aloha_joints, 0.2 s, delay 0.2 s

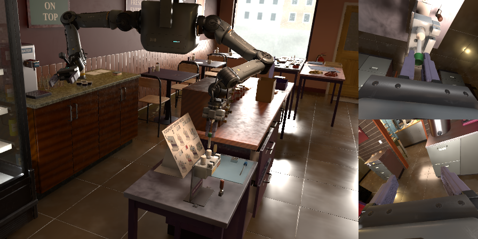R joints -8 90 -41 122 37 -18 -98, 497 -400 502, 96 14 -24, 9 -97 -22, 94. L joints 30 61 -50 107 -65 -35 108, 436 325 314, 26 -4 -97, 14 99 0, 19. Torso joints 745. Base. Camera 1877 451 860, -93 -18 -32, -21 98 6
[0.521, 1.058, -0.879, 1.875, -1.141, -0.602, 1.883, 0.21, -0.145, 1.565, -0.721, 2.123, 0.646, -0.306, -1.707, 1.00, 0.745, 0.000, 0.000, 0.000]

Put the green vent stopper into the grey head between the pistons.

[0.538, 0.937, -0.921, 1.680, -1.037, -0.614, 1.676, 0.01, -0.145, 1.566, -0.721, 2.123, 0.646, -0.305, -1.705, 1.00, 0.746, 0.000, 0.000, 0.000]
